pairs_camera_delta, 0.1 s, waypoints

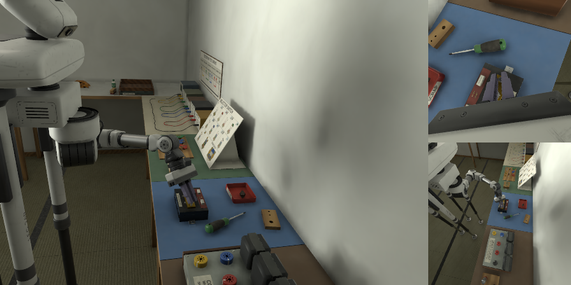R -82 210 1176, 39 92 -4, -66 24 -71, 10. Base. Camera 709, 7 -93 -37

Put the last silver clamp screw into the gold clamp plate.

position x=+0 y=-4 z=-1 rotation rx=+0.0 ry=-0.3 rz=-0.3 grip=-10 | base forward=+0 left=+0 turn_left=+0.0
